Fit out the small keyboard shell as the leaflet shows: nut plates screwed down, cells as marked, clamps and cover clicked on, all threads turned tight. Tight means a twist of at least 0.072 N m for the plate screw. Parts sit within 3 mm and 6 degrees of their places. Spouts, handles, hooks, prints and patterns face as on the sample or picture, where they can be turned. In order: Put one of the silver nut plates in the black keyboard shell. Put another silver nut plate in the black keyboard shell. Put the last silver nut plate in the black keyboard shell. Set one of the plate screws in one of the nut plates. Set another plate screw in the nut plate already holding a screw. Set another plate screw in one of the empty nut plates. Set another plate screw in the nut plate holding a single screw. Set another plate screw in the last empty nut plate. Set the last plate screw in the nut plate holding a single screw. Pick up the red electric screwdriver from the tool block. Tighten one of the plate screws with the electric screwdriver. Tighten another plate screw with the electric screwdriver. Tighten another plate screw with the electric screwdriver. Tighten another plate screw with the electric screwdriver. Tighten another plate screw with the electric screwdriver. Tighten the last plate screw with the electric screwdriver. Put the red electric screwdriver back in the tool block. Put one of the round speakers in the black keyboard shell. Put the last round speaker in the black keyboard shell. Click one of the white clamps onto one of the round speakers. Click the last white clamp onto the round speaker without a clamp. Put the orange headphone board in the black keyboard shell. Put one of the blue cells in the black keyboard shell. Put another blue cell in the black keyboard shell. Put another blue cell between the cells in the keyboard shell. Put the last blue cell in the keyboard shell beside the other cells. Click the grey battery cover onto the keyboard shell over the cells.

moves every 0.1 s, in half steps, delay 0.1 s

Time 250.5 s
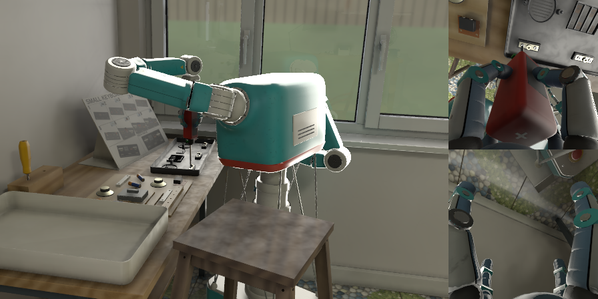C516 R556682700501600496413503549126t500427623i572500623m500572623r428500623e618629667 L468589638501600502423500563035t500523622i525500622m500475622r477500622e417539586

L502506498
L500506498
L500510498
L500514498
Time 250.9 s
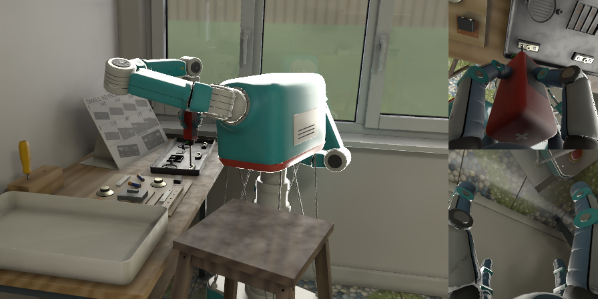C516 R556682700501600496413503549126t500427623i572500623m500572623r428500623e618629667 L468590638500600502423499563035t500523622i525500622m500475622r477500621e417540587

hold
hold
hold
hold
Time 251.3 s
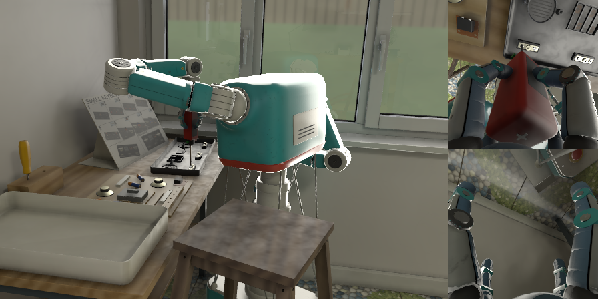C516 R556682700501600496413503549126t500427623i572500623m500572623r428500623e618629667 L468590638500600502422499563035t500523622i525500622m500475622r477500621e417540586

hold
hold
L500512498
hold
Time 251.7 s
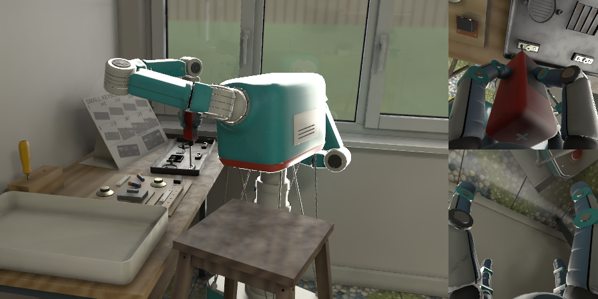C516 R556682700501600496413503549126t500427623i572500623m500572623r428500623e618629667 L468590638500600502422499563035t500523622i525500622m500475622r477500621e417540586

hold
hold
L502510498
hold
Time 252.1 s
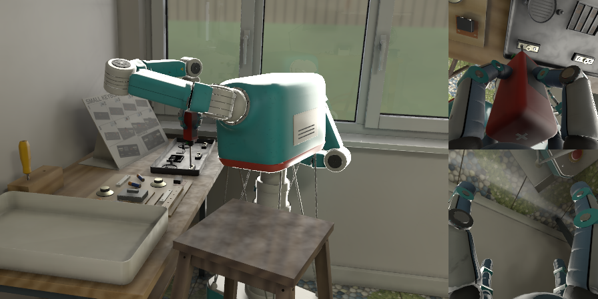C516 R556682700501600496413503549126t500427623i572500623m500572623r428500623e618629667 L468590638500600502422499563035t500523622i525500622m500475622r477500621e417541586

hold
hold
hold
hold
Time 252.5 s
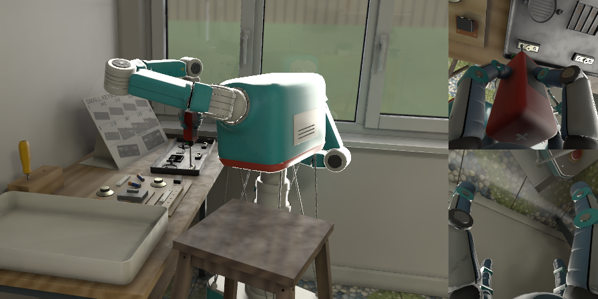C516 R556682700501600496413503549126t500427623i572500623m500572623r428500623e618629667 L468590638500600502422499563035t500523622i525500622m500475622r477500621e417541587

hold
hold
L500508498
hold
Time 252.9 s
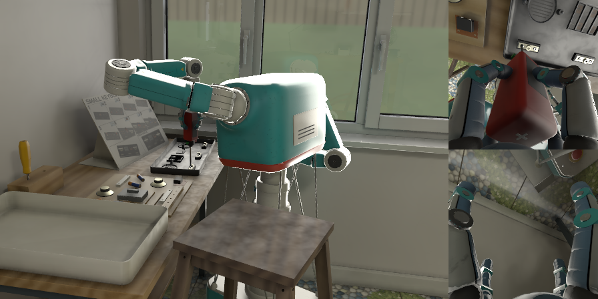C516 R556682700501600496413503549126t500427623i572500623m500572623r428500623e618629667 L468590638500600502422499563035t500523622i525500622m500475622r477500622e417541587

hold
hold
hold
hold
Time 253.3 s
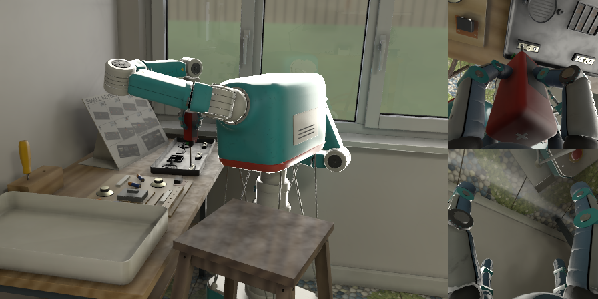C516 R556682700501600496413503549126t500427623i572500623m500572623r428500623e618629667 L468591638500600502422499563035t500523622i525500622m500475622r477500622e417541587

hold
hold
hold
hold
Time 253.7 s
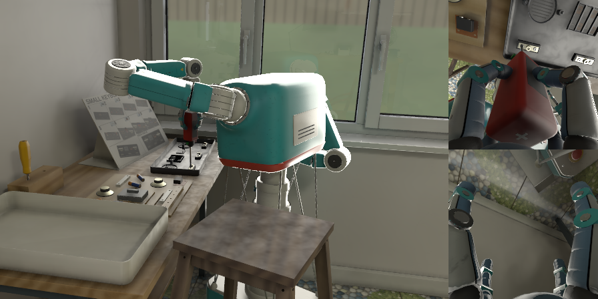C516 R556682700501600496413503549126t500427623i572500623m500572623r428500623e618629667 L468591638500600502422499563035t500523622i525500622m500475622r477500622e417541587

hold
hold
hold
hold
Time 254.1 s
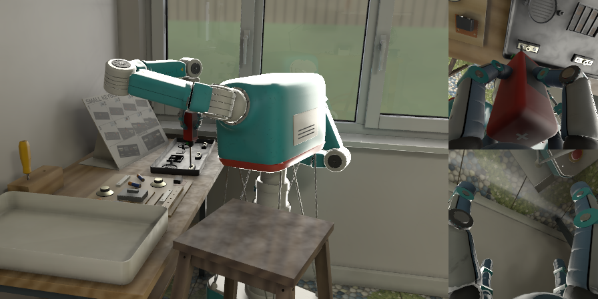C516 R556682700501600496413503549126t500427623i572500623m500572623r428500623e618629667 L468591638501600502421499562035t500523622i525500622m500475622r477500622e417541587

L502508498
L502510498
hold
hold
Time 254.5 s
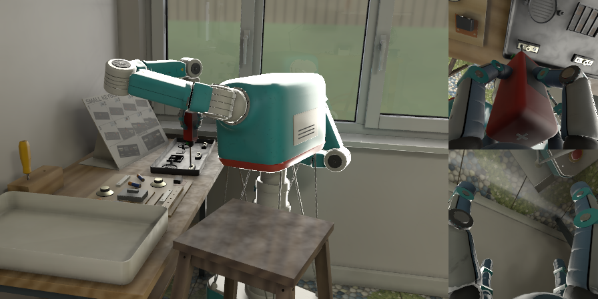C516 R556682700501600496413503549126t500427623i572500623m500572623r428500623e618629667 L468591638500600502421499562035t500523622i525500622m500475622r477500621e417541587

hold
L500506498500500500500
L500504498500496500500
L500500498498494500500
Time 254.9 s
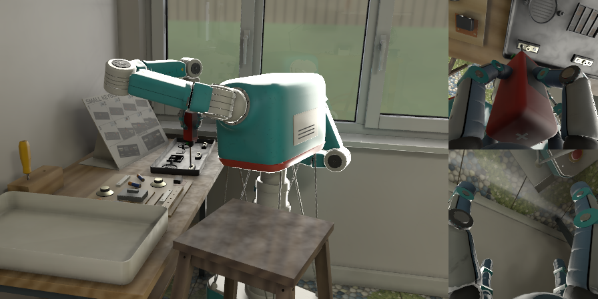C516 R556682700501600496413503549126t500427623i572500623m500572623r428500623e618629667 L468591638500600502420499560035t500523622i525500622m500475622r477500622e417541587

L500498498498492500500
L500492498500494500500
L502486498500496500500
L502476500
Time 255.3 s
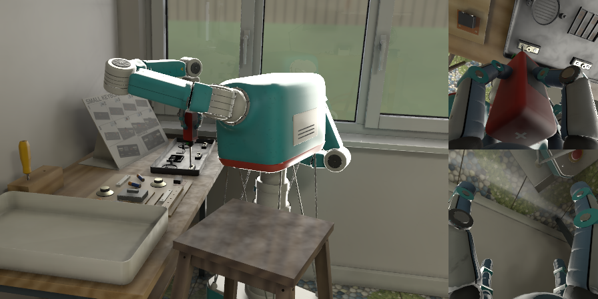C516 R556682700501600496413503549126t500427623i572500623m500572623r428500623e618629667 L468590638501600501418500557035t500523622i525500622m500475622r477500622e417540586

R502498500 L500464500500500500500
L500444500500506500500
L498424498498508500500
L480418491498500500500
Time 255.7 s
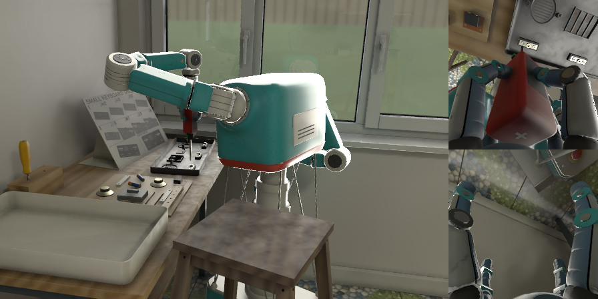C516 R556682700501600496413503549126t500427623i572500623m500572623r428500623e618629667 L468579638500600501419500559035t500523622i525500622m500475622r477500622e419534586

L458428481498488500500
L434456469498474502500
L419482463500460502500
L412498458500454500500
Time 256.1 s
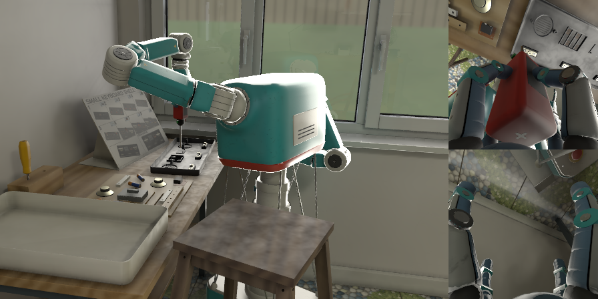C516 R556682700501600496413503549126t500427623i572500623m500572623r428500623e618629667 L455569632500600500410500543035t500523622i525500622m500475622r477500622e420531571

L412500458500454500500
L412500460500456502500
L412500460500454502500
L412500458500454502500
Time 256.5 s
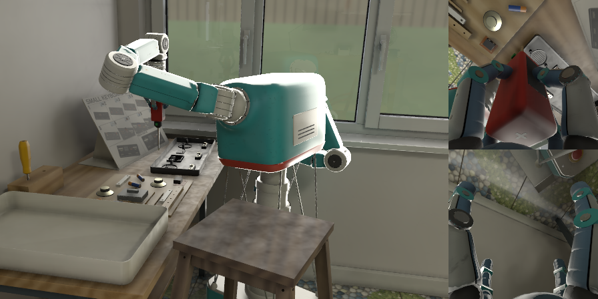C516 R556682700501600496413503549126t500427623i572500623m500572623r428500623e618629667 L435570623500600500400500510035t500523622i525500622m500475622r477500622e424534554

L412498460500454502500
L412498460498454500500
L414498460500456500500e516498473
L412498460500456502500
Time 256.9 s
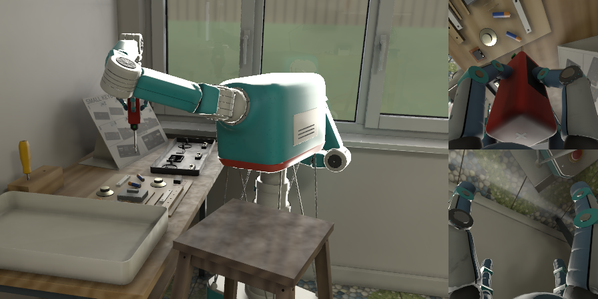C516 R556682700501600496413503549126t500427623i572500623m500572623r428500623e618629667 L418570615500600500402500480035t500523622i525500622m500475622r477500622e427535547

L412498460500454502500
L414500460500454502500
L412500458500454502500
L412498458500454502500
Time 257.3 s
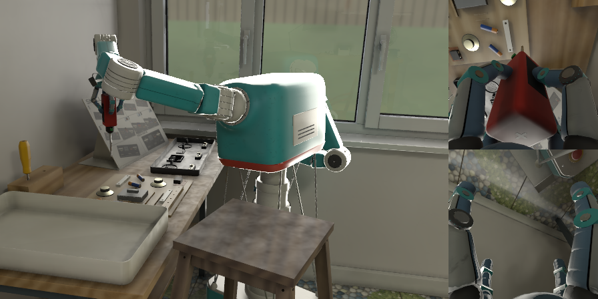C516 R556682700501600496413503549126t500427623i572500623m500572623r428500623e618629667 L399571606499600500415499448035t500523622i525500622m500475622r477500622e429536543

L414498460500456500500
L414498460500456500500
L412498460500454502500
L412498460500454502500
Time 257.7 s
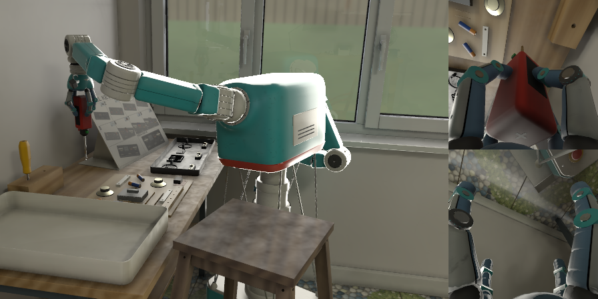C516 R556682700501600496413503549126t500427623i572500623m500572623r428500623e618629667 L380571597499600500438500422035t500523622i525500622m500475622r477500622e427537545

L414498460500456502500
L418496461500458502500
L423496465500460502500
L439496474498468502500
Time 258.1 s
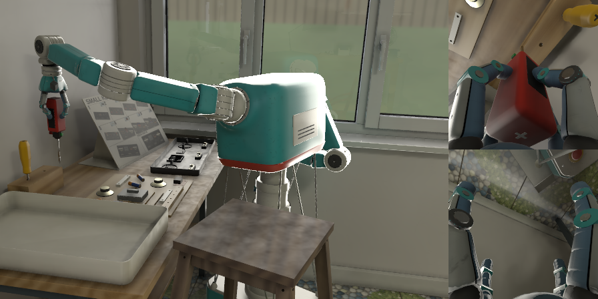C516 R556682700501600496413503549126t500427623i572500623m500572623r428500623e618629667 L361572589499600501466500406035t500523622i525500622m500475622r477500622e423539554

L458496483498478502500
L480494491500488502500
hold
L500494500
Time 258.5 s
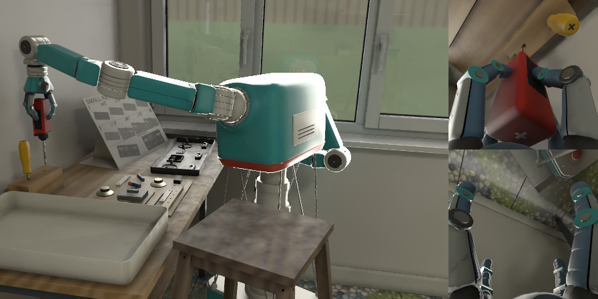C516 R556682700501600496413503549126t500427623i572500623m500572623r428500623e618629667 L353572585498600500481500402035t500523622i525500622m500475622r477500622e420539563

hold
hold
L502494500
hold
L498502500
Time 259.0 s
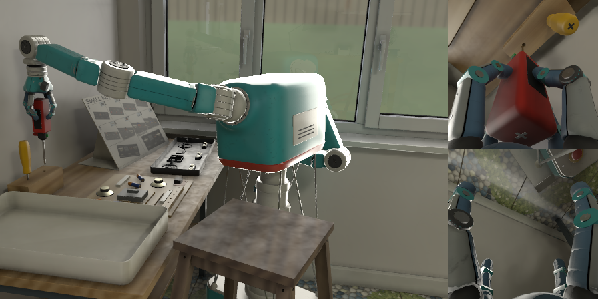C516 R556682700501600496413503549126t500427623i572500623m500572623r428500623e618629667 L353572585498600500480500402035t500523622i525500622m500475622r477500622e420539563

L492514503
L492520503
L498518500
L502518500
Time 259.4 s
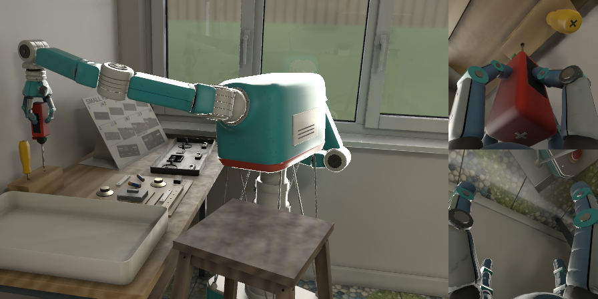C516 R556682700501600496413503549126t500427623i572500623m500572623r428500623e618629667 L352576586498600500480500402035t500523622i525500622m500475622r477500622e419541564

L502518500
L500524500
L502534500
L502544500
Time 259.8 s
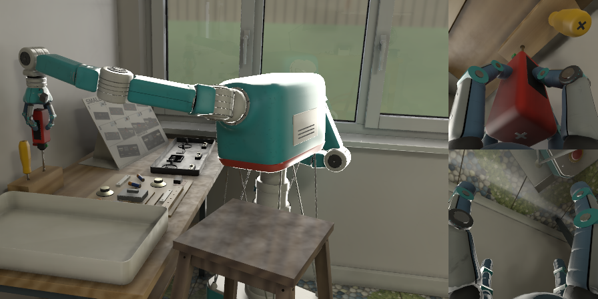C516 R556682700501600496413503549126t500427623i572500623m500572623r428500623e618629667 L352582586498600500480500402035t500523622i525500622m500475622r477500622e419543562

L502544498
L502538500
L502526500
L502512500
